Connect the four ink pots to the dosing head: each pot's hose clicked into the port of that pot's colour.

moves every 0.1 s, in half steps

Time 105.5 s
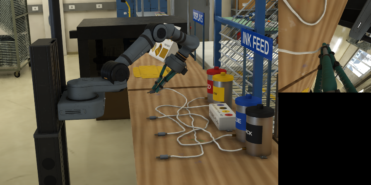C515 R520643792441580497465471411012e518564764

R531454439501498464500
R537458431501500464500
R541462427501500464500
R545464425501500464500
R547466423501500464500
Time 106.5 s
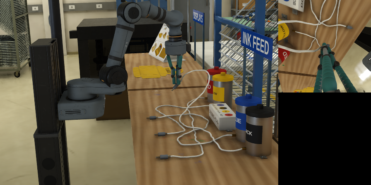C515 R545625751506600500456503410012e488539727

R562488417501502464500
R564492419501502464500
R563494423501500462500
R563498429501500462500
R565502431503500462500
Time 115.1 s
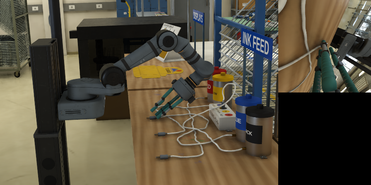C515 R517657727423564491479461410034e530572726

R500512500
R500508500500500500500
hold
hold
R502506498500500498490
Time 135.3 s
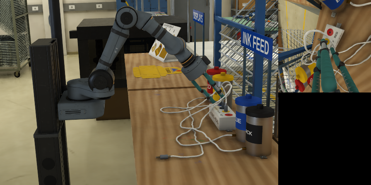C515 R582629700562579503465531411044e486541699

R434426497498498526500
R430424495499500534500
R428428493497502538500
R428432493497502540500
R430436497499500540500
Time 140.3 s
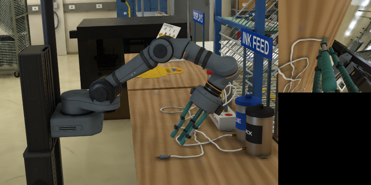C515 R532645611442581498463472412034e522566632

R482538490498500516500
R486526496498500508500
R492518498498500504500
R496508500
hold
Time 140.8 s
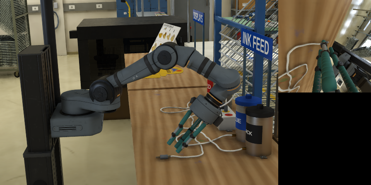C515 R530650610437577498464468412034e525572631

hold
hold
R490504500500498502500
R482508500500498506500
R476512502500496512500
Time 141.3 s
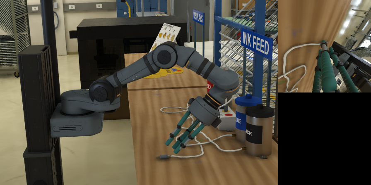C515 R527651610435576497466467412034e525571631

R472518503498494516500
R478522504498494516500
R488520502498494514500
R496518500500496510500
R498516500500496508500
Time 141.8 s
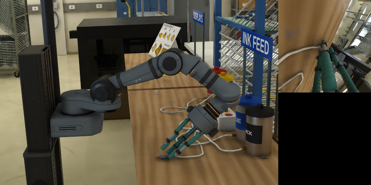C515 R523656611426567493475463411034e529577633

R498514500
R500510500
R500506500
hold
hold
R502504500500500500490
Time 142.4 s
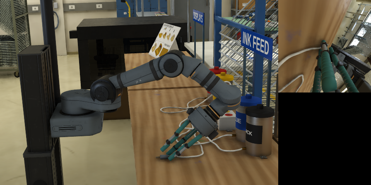C515 R523657611425566492476462411034e531579633

R504504502500502500490
R504506502500502500490
R502506500500500498473
hold
R500504498
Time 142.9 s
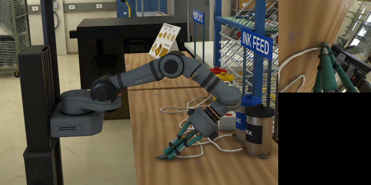C515 R524658611425566493476462411013e531580633

hold
hold
hold
hold
R500488500
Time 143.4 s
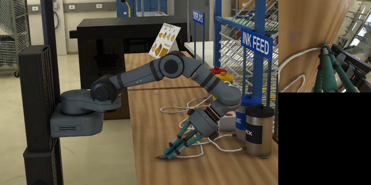C515 R524658611425566493476462411012e531580633

R502470502
R506448514500500492500
R510434526502500484500
R515434536502500476500
R519440540503502468500e438422515
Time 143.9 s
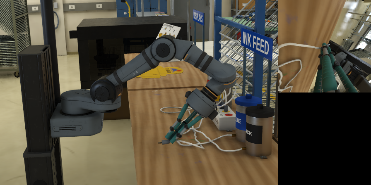C515 R527644617436576493471467410012e524566637

R525450546503502466500
R527454550503502464500
R531458557503500464500
R533460561503500464500
R537464563503502464500
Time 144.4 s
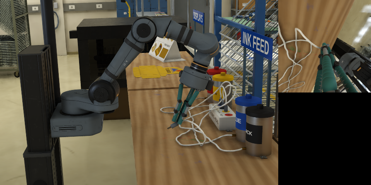C515 R535632632465594494461480410012e506549644

R539468565505502464500
R543472569505500464500
R545474571503500462500
R549476573503500462500
R549478573503500462500
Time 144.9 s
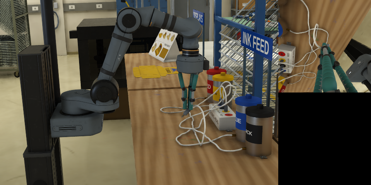C515 R547625651499600497457497410012e491540651

R551484573505500462500
R553488571505500462500
R555490569503500462500
R557492567503500462500
R557496563503500462500
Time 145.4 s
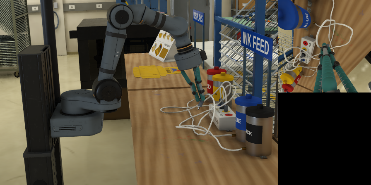C515 R562622670533594500458514410011e483537656

R557502557505500462500
R559506553505500462500
R561510549503500462500e508502520
R563516545501500466500
R563518541503500472500
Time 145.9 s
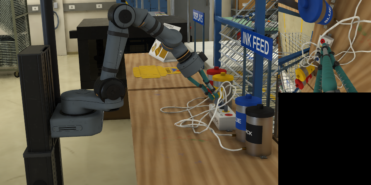C515 R578625683561579503465530411011e484537662

R557522533502498484500
R550524523500498492500
R542518509
R530514501
R516506498
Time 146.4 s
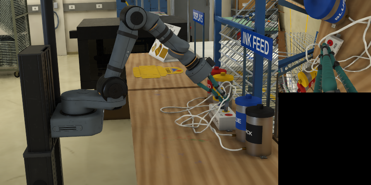C515 R589630688565575504467533412011e495540670

hold
R502500498
hold
hold
hold
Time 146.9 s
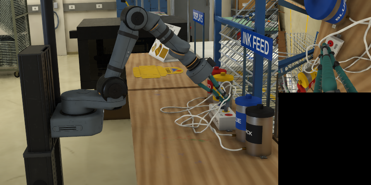C515 R589630688566575504467533411012e495540670

R504508500
R508516502
R510518502e516506510
R506516500
R500514502
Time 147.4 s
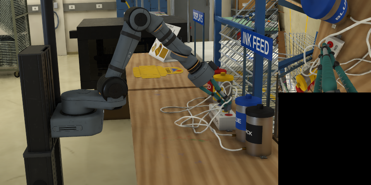C515 R591634688566575504467533411012e499541671

R498514500
R500516498
R502516498
R500510500
hold
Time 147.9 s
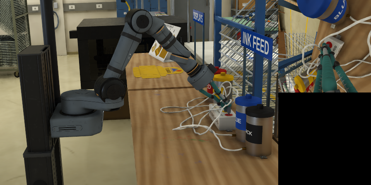C515 R591637688566575504467533411012e500543669

hold
R500516500
R500524498
R500528498
R500530498
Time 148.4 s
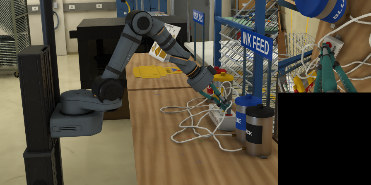C515 R590638688567574504468534412012e501545668

R500536498498500504500
R500542498
R500536496
hold
R500524498
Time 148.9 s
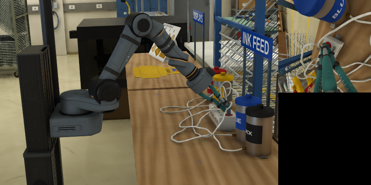C515 R590639688569573504468534411012e501547668

R502512498
R502502500
R502494500
R502492500
hold
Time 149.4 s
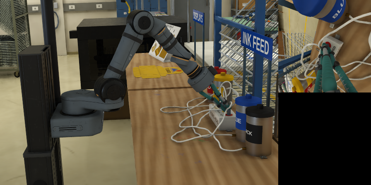C515 R591639688565576503467532411012e501544670

hold
R500492500500500498532
R498490500
R496492500
R494496500
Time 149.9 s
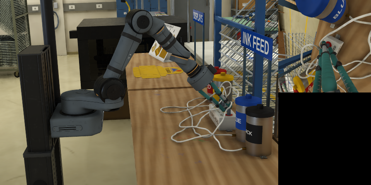C515 R590638688566575503467533411031e500544669

R490492500
R484484498
R472468497
R460454495
R450440497
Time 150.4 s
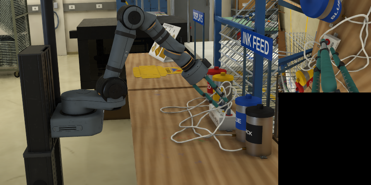C515 R583629687566575503467533411044e492539669

R442434497
R436432497
R436432497
R442440499
R450446499
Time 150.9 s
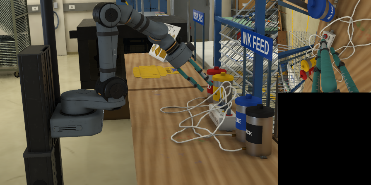C515 R567611686566575503467533411044e470535660

R460456501
R468466501
R478476500
R486484500e494500484
hold
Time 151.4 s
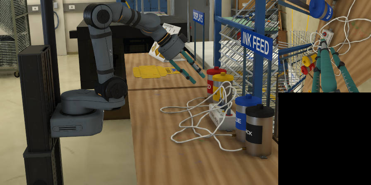C515 R560604686566575503467532411044e462536655

hold
hold
hold
hold
hold
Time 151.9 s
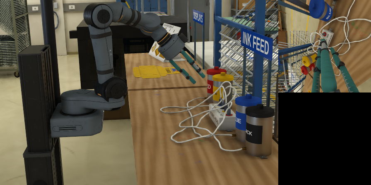C515 R560604686566575503467532411044e463536654

hold
hold
hold
hold
hold
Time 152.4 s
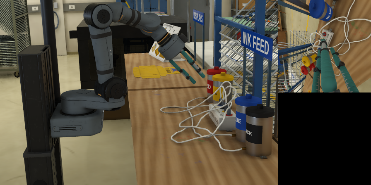C515 R560604686566575503467532411044e463536654

done
